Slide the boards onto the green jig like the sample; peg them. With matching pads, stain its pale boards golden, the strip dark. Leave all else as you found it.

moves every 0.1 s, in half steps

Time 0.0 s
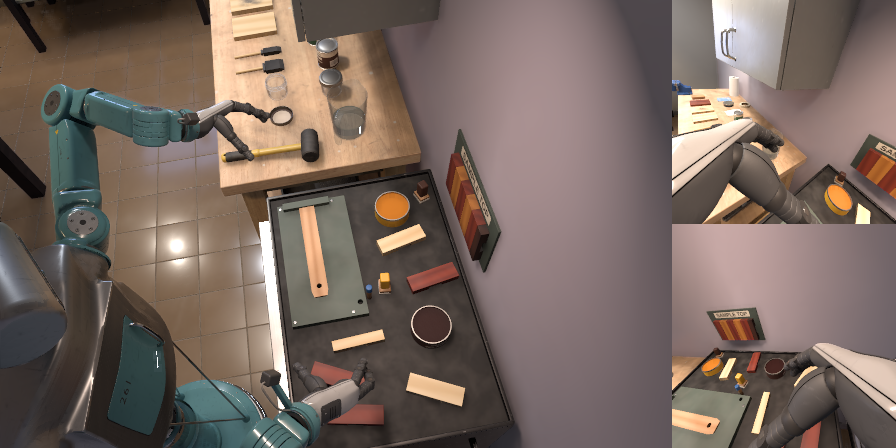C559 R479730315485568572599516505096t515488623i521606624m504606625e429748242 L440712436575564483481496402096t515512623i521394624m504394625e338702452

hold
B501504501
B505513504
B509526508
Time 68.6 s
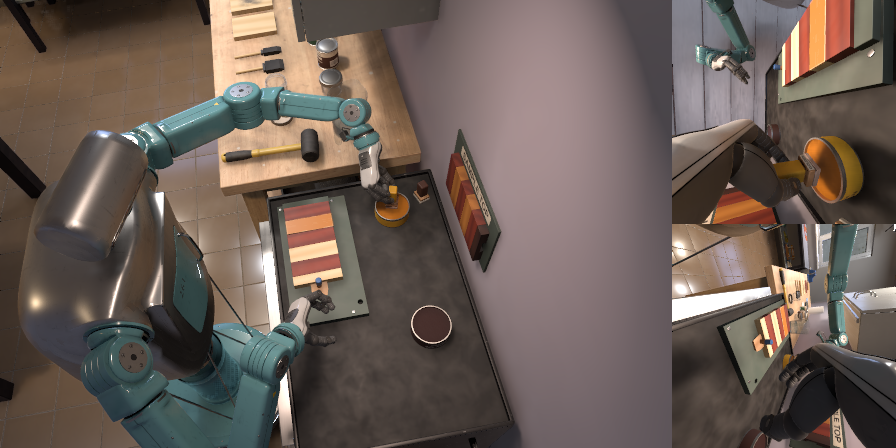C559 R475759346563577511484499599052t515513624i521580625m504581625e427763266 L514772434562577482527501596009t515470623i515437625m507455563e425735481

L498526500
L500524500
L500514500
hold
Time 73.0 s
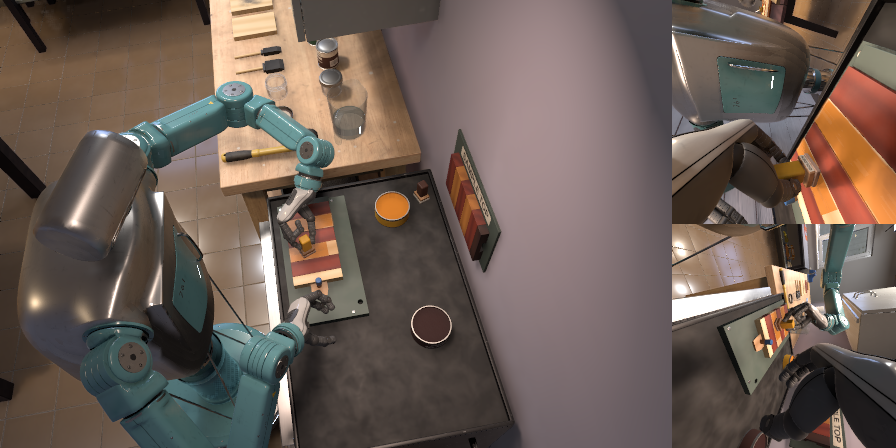C559 R475759346563577511484500599052t515513624i521580625m504581625e427763266 L461775404529576443589500545010t515471624i515438625m507455563e419740487

L569506512e532492466
L567506512e532494464
L554506508
L538506507
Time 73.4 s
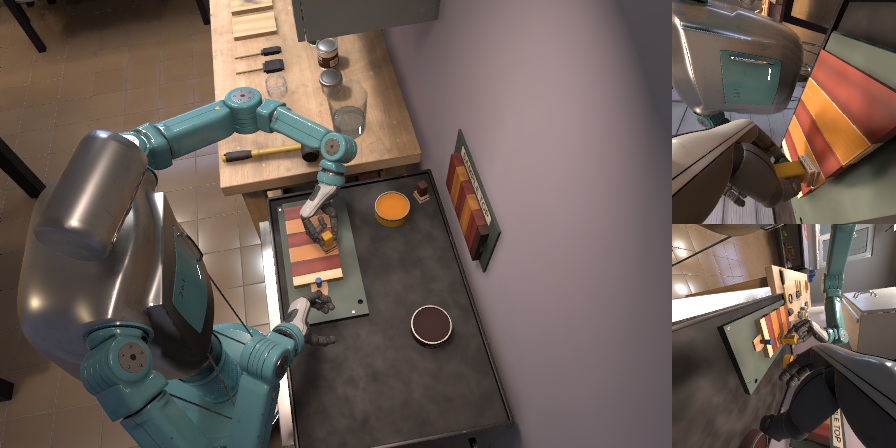C559 R475759346563577511484500599052t515513624i521580625m504581625e427763266 L473775406529576442589500545010t515471624i515438625m507455563e425738480

L521506504
hold
hold
hold
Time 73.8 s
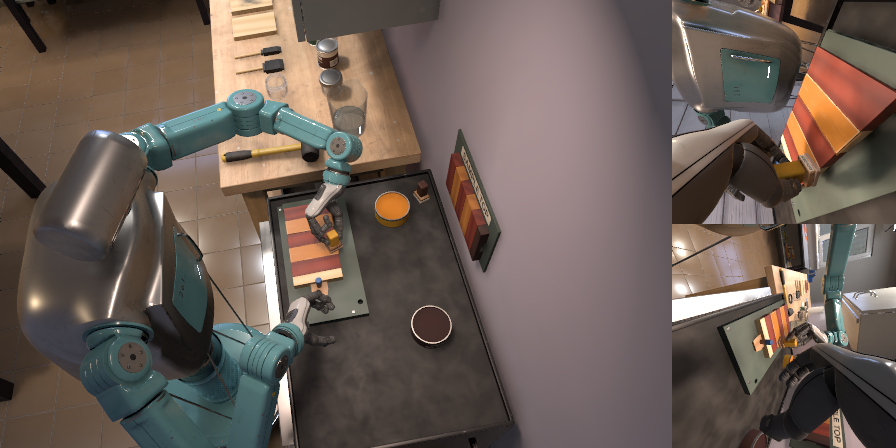C559 R475759346563577511484499599052t515513624i521580625m504581625e427763266 L476775406529576443589500545010t515471624i515438625m507455563e426738478

L504496501
L504486501
L504478499500498500500
L504478497500496500500
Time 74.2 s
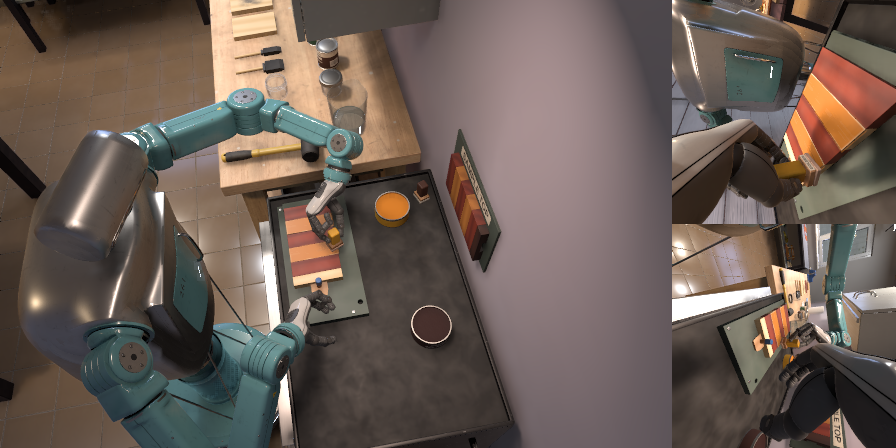C559 R475759346563577511484499599052t515513624i521580625m504581625e427763266 L477771406530577443589500546010t516471624i515438625m507455563e426737478

L510488490500490500500
L517496483500482500500
L524502475500474500500
L529504470500468500500e504496497
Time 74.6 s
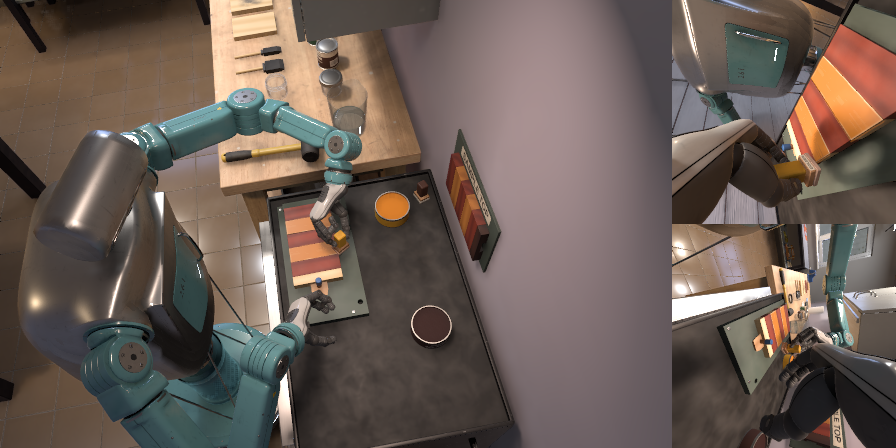C559 R475759346563577511484499599052t515513624i521580625m504581625e427763266 L482771402538577449581500559010t516471624i515438625m507455563e427737478

L531508468500466500500e504496497
L533508468500466498500e503498495
L532508466498468498500e506500491
L533508468500468500500
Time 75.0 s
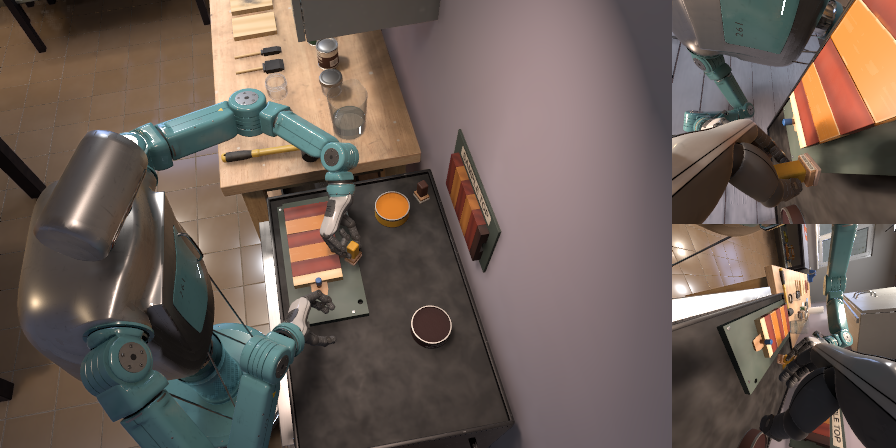C559 R475759346563577511484499599052t515513624i521580625m504581625e427763266 L489773396549577459564500577010t516471624i515438625m507455563e428736476

L533512468500466500500
L533510468500466498500
L533512468500466500500
L532512466500466500500
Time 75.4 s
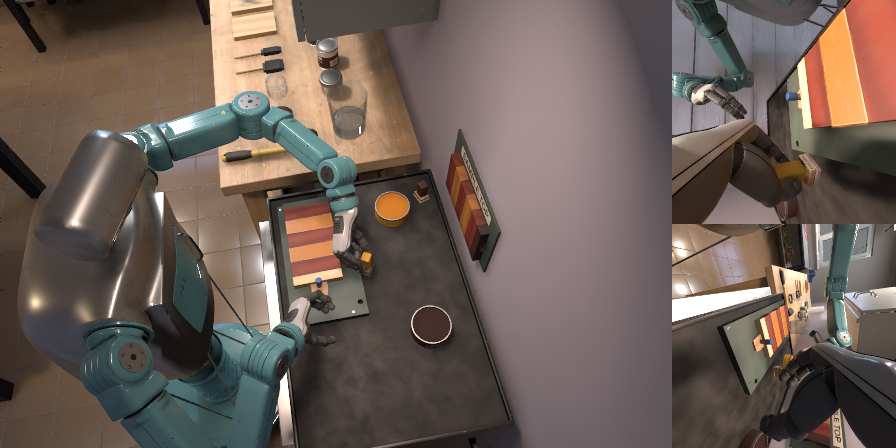C559 R475759346563577511484500599052t515513624i521580625m504581625e427763266 L497775389558577473542500591010t516471624i515438625m507455563e430735472

L534512465500466500500
L533512468500466498500e519474470
L531514470500470498500e519472468
L526514475500474500500
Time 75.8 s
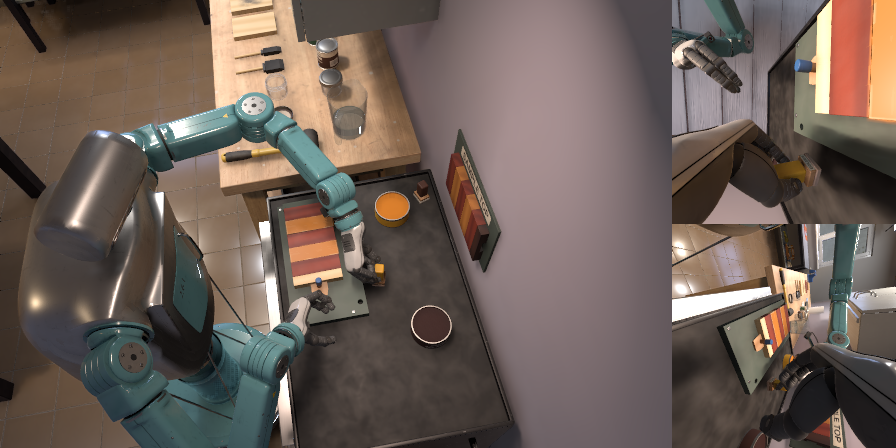C559 R475759346563577511484500599052t515513624i521580625m504581625e427763266 L503778383563576486523499597010t516471624i515438625m507455563e434730466

L517514483500482500500
L510512490500490500500
L504508497500496500500
hold
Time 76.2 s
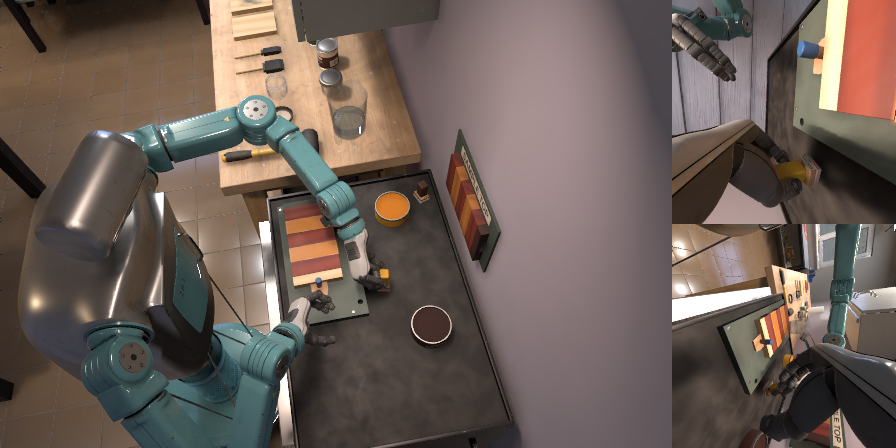C559 R475759346563577511484499599052t515513624i521580625m504581625e427763266 L506780381564577492513499599010t516471624i515438625m507455563e436729462

L500500500
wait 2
L500506500500498500500
L500514500t501486496i502512496
L500516498t500495499i500504499
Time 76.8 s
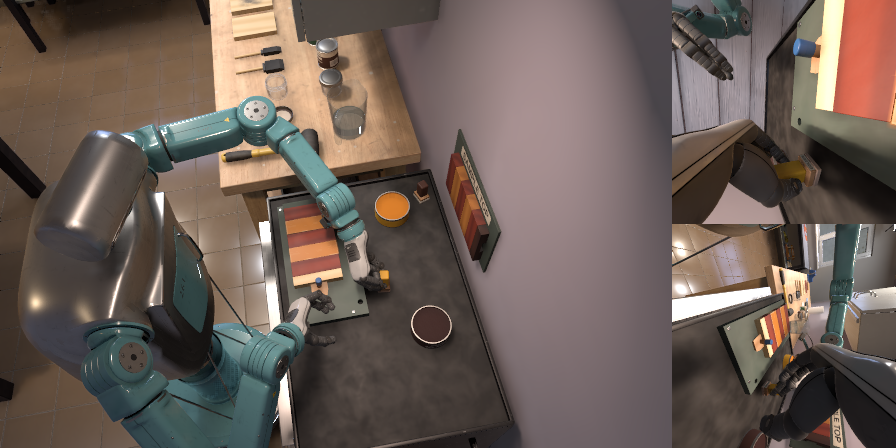C559 R475759346563577511484499599052t515513624i521580625m504581625e427763266 L506782381564576492513500599010t516472624i515438625m507455563e436730462

L502516500498500500500t500501500i500499500
L502510500t500501500i500499500
Lt500502500i500499500
Lt500502500i500498500
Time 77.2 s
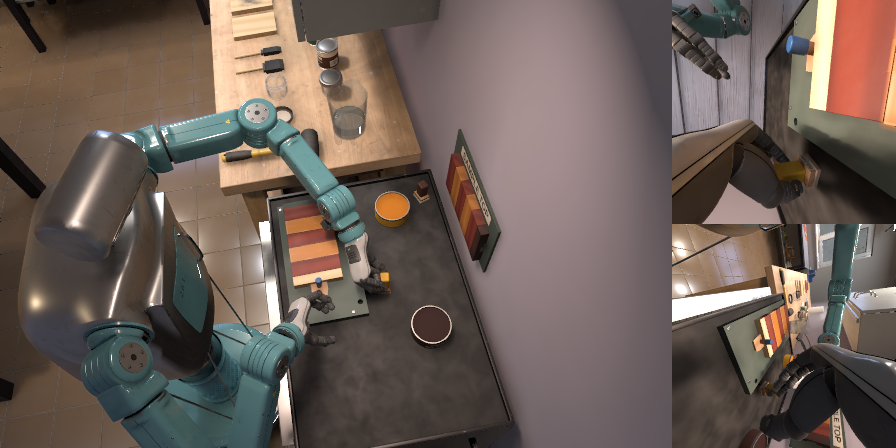C559 R475759346563577511484499599052t515513624i521580625m504581625e427763266 L506783381564576491513500599013t516474624i515435625m507455563e436731462

L500498500t500506500i500494500m500500502
L500488500i500493500m500501506
L500474500i500494500
L500452500m499500506
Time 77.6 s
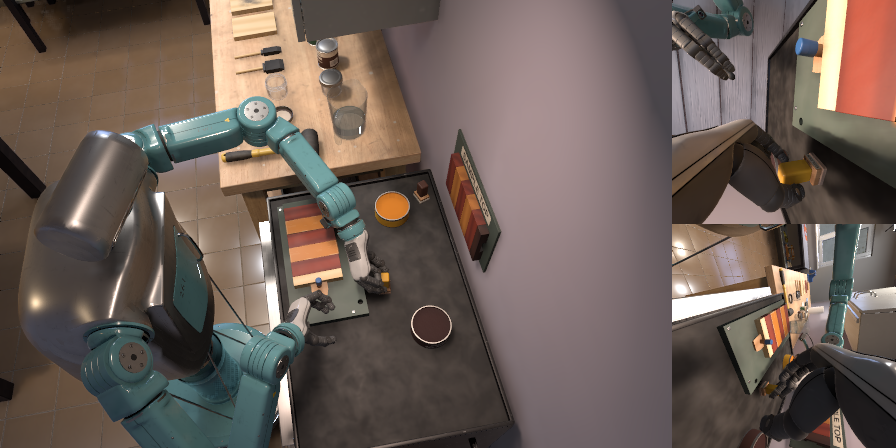C559 R475759346563577511484499599052t515513624i521580625m504581625e427763266 L506780381564577492513500599022t516479624i515428625m507456568e436730462

L500432502m499500506
L501428506500498500500t499501500e497456507
L504438511500496500500
L511462528502492498500
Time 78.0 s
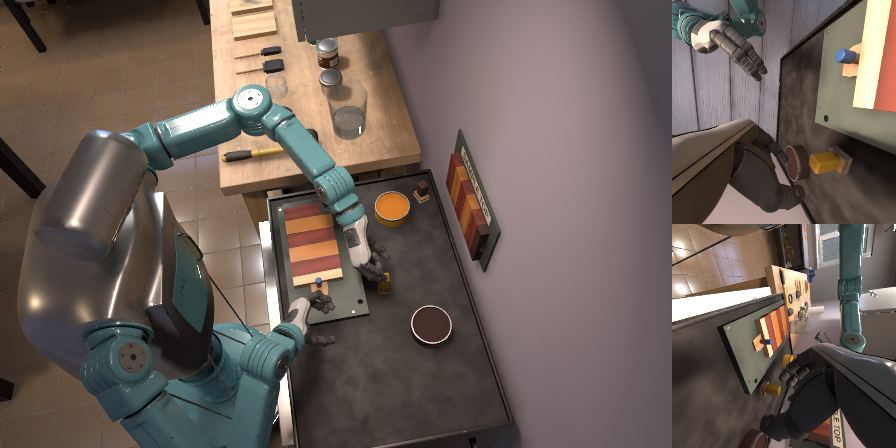C559 R475759346563577511484499599052t515513624i521580625m504581625e427763266 L507766383564576493511500599023t515480624i515427625m506457573e435722464

L520484545501488496500m500500501
L527500560501482494500
L529508568501480492500
L529510572503480491500
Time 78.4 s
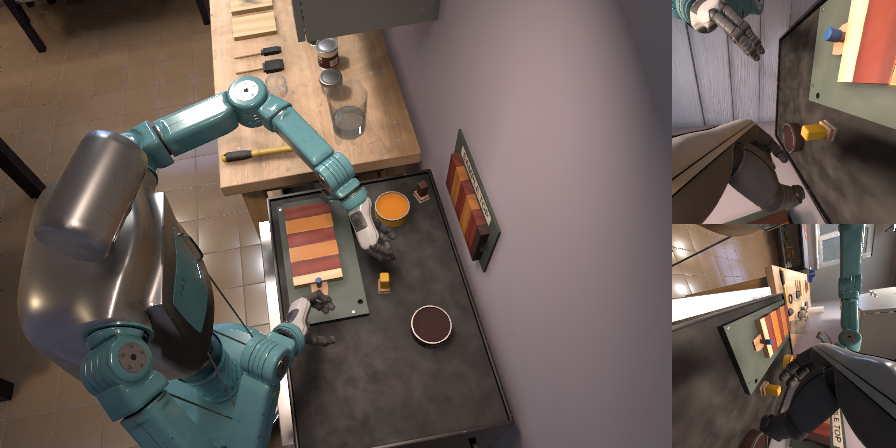C559 R475760346563577511484499599052t515513624i521580625m504581625e427763266 L513766396568573502498499600023t515480624i515427625m506457574e432721469

L532510576503480491500e485494527
L532510576503478491500
L532510574503478491500
L532510574501480492500
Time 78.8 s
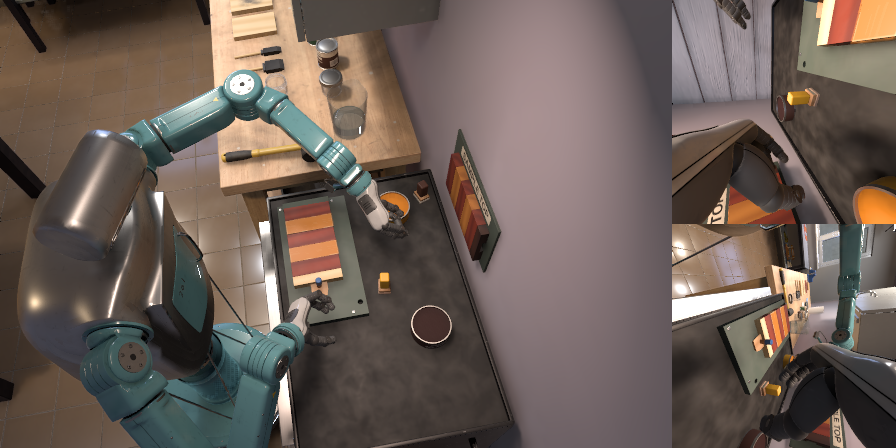C559 R475759346563577511484499599052t515513624i521580625m504581625e427763266 L519767411571569513484498599023t515480624i515427625m506457574e429720475

L534510575501480492500
L532510574503480491500
L532510574503478491500
L532510574503478491500
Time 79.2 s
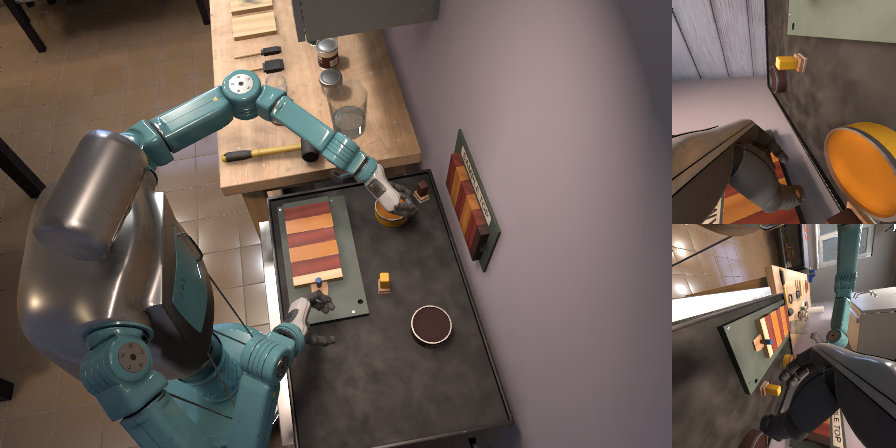C559 R475759346563577511484499599052t515513624i521580625m504581625e427763266 L526770429572564526467499594023t515480624i515427625m506457574e427724479

L534508573503480491500
L530508566503482491500
L524508557501484494500
L517506540501488496500
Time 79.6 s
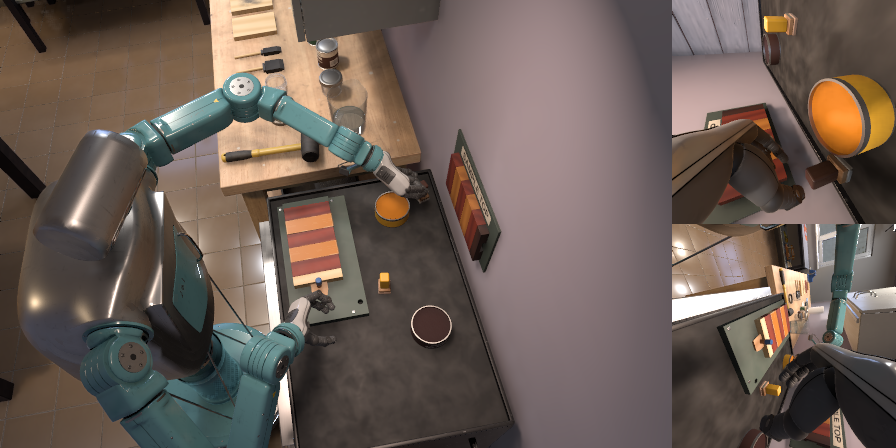C559 R475759346563577511484499599052t515513624i521580625m504581625e427763266 L532771443571560536455500589023t515480624i515427625m506457574e426727480

L511502525501492496500
L506500511
hold
hold
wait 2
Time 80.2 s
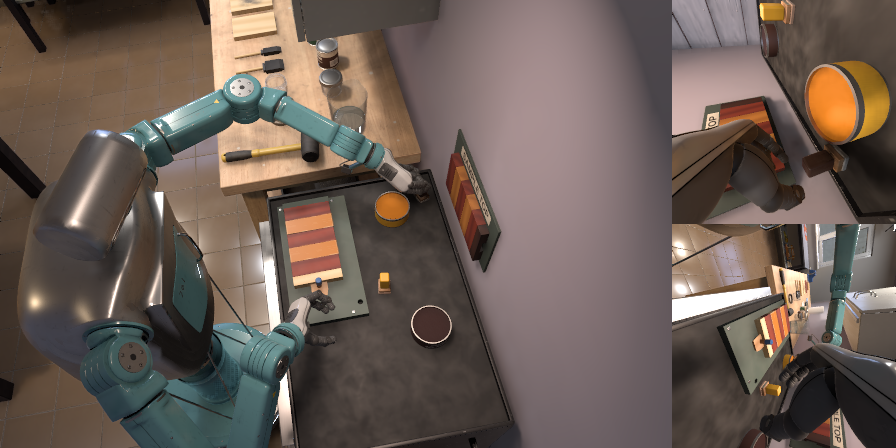C559 R475759346563577511484499599052t515513624i521580625m504581625e427763266 L533771445571559538453500588023t515480624i515427625m506457574e426729480

L500512498
L500524498
L500540500
L500550500
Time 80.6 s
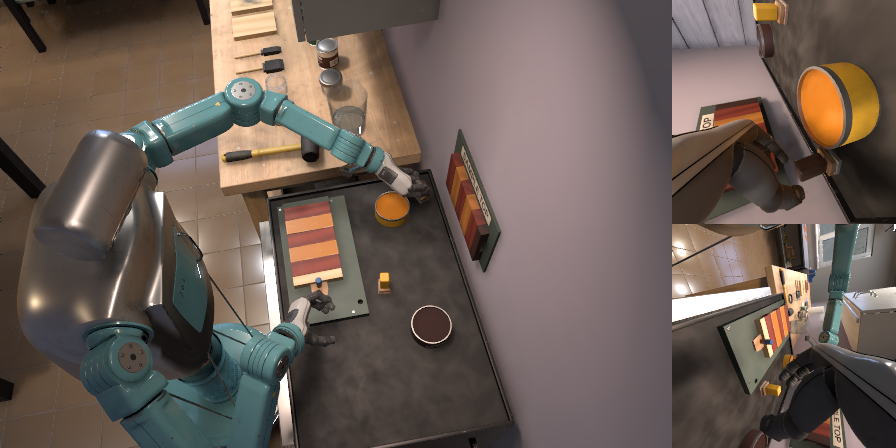C559 R475759346563577511484499599052t515513624i521580625m504581625e427763266 L533776445571559538453500588023t515480624i515427625m506457574e426732480

L500546500
L500530500t500498500i500502500
L500516500t500493500i500507500
L500508500t500489500i500511500
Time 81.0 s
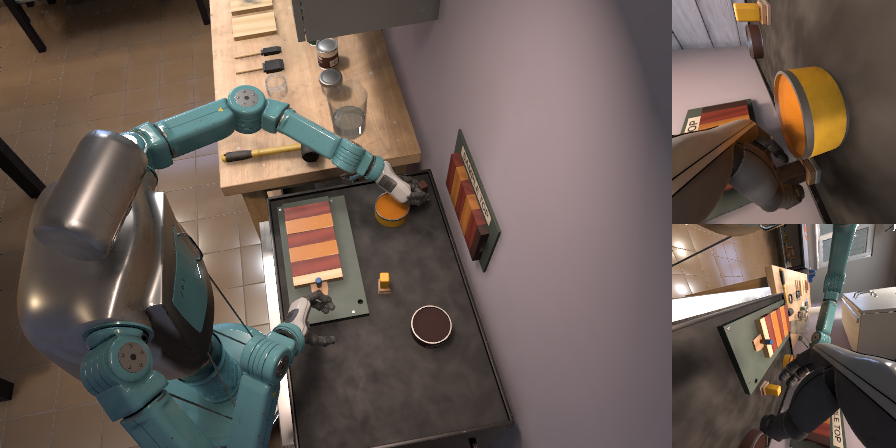C559 R475759346563577511484499599052t515513624i521580625m504581625e427763266 L533783445572559538453500588019t515477624i515429625m506457574e426736478

Lt500498500i500503500
Lt501495499i501504499m500500499
Lt501489497i501511497m500500497
L500498500t502481495i502518495
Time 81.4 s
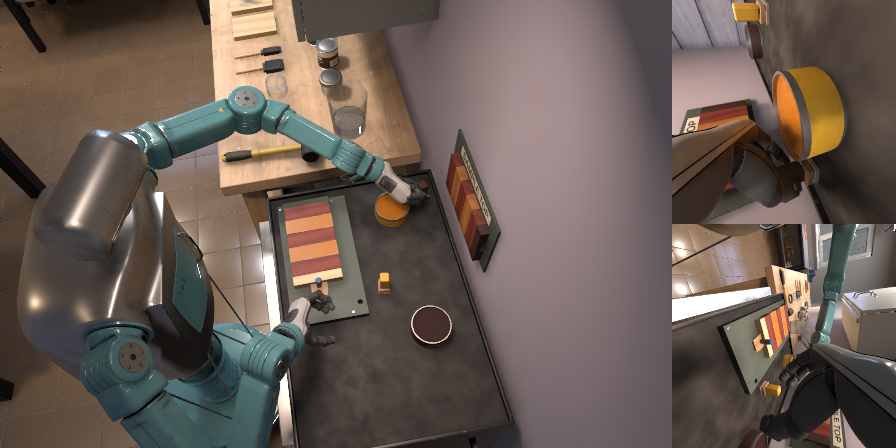C559 R475759346563577511484499599052t515513624i521580625m504581625e427763266 L533784445572559538453500588011t515472624i516435625m506457573e426737478

L500488498m500500497
L501476494t502482495i503517495m500500497e504476501
L499462474500504500500t501483495i503517494m500500497e508468497
L499452449498508500500m500500497
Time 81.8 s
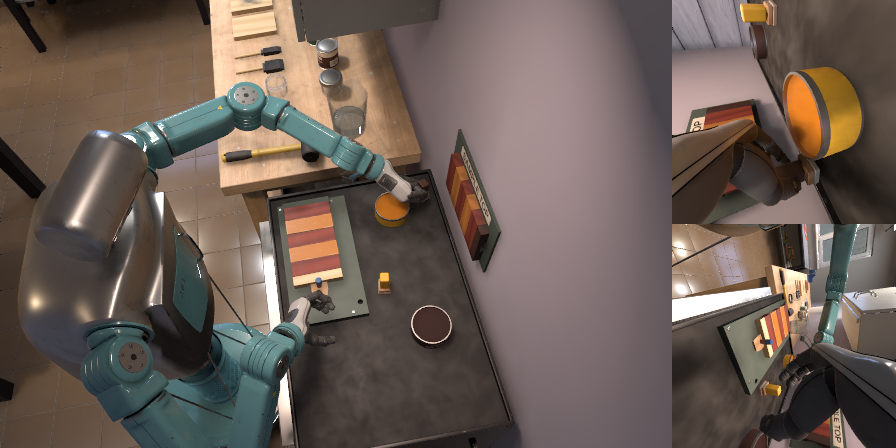C559 R475760346563577511484500599052t515513624i521580625m504581625e427763266 L533779443572559537454500589008t515470624i516436625m506457569e427733478

L497454427498512500500m500500497
L496466411500514502500
L497476405500516500500m500500497
L499484403500516500500
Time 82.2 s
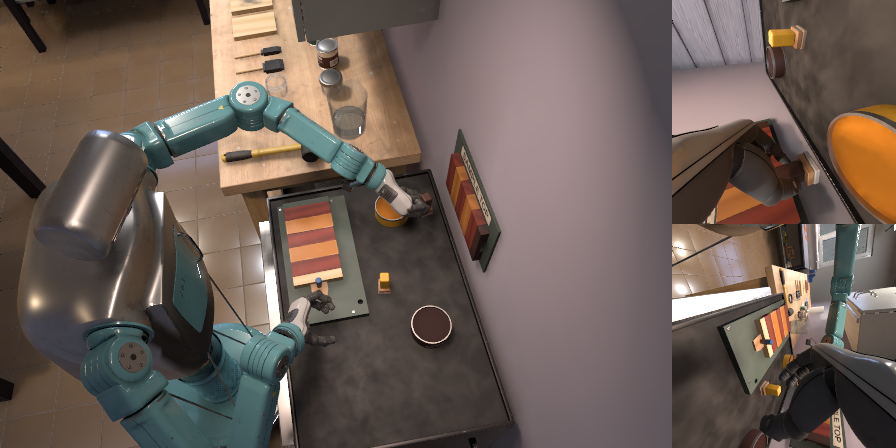C559 R475760346563577511484499599052t515513624i521580625m504581625e427763266 L533771425575559530463500593008t515470624i516437625m506457566e431728473

L499488403500516500500
L496490401500516500500m500499498
L496494401500516500500
L497496403500516498500e522494443
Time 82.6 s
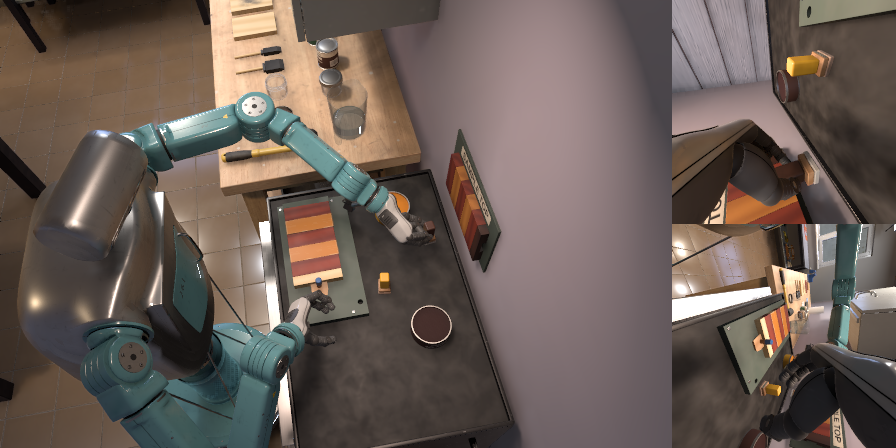C559 R475759346563577511484500599052t515513624i521580625m504581625e427763266 L532769403578559521474500597009t515470624i516437625m506456563e436728462

L497498403500516498500
L497500403500516500500
L498500401500516500500
L498500401500516500500
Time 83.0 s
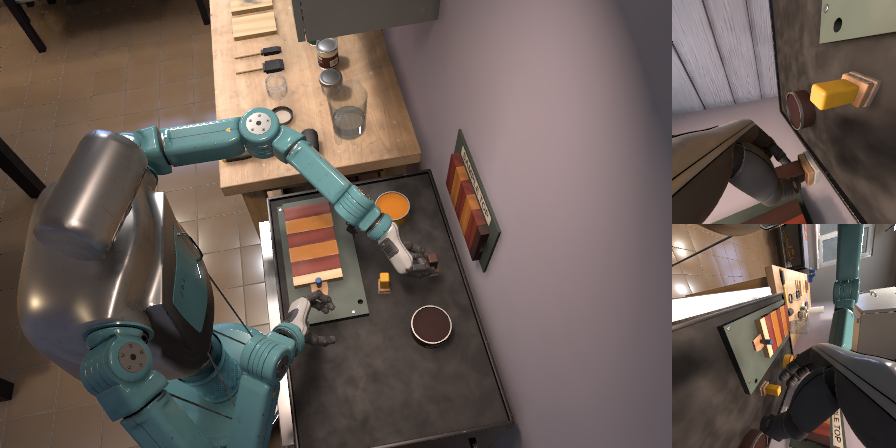C559 R475759346563577511484500599052t515513624i521580625m504581625e427763266 L532769385580559513484500599009t515470624i516437625m506456563e440727448

L496500401500516500500
L497500403500516500500e504522420
L498502411500514500500e496536421
L499506425500512500500e493538426
